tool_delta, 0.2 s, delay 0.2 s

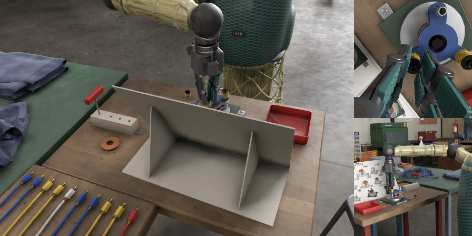R 56 541 785, 0 100 -1, 96 0 28, 17. Camera 658, -4 62 78, 100 7 0

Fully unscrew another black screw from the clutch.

R500501500500500500515
